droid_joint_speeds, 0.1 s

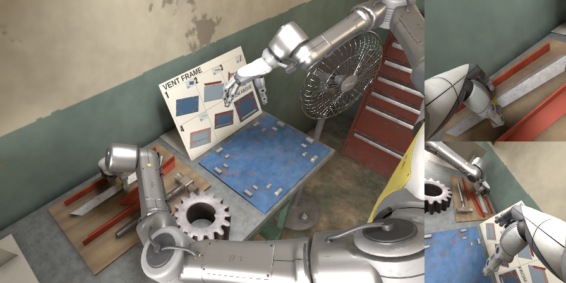R joints 85 76 -86 131 64 -47 49, 585 -172 253, 0 0 -100, 80 60 0, 104, tips 9 -10 133, 25 112 135, 6 113 135, -11 113 131. L joints 54 30 -52 64 39 -54 37, 833 198 28, 0 0 -100, -99 13 0, 25, tips 15 -22 123, 17 -78 124, 7 -47 80, -11 -43 71. Torso joints 781. Base. Camera 177 543 834, 45 -58 -68, -79 -61 0

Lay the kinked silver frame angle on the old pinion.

[0.00, 0.00, 0.00, 0.01, -0.01, -0.01, 0.01, 0.00, 0.000, 0.000, 0.000, 0.000, 0.000, 0.000, 0.000, 0.000, 0.000, 0.000, 0.000, 0.000, -0.02, 0.02, 0.01, 0.06, -0.02, -0.02, 0.02, 0.75, 0.000, 0.000, 0.000, 0.000, 0.000, 0.000, 0.000, 0.000, 0.000, 0.000, 0.000, 0.000, 0.000, 0.000, 0.000, 0.00]
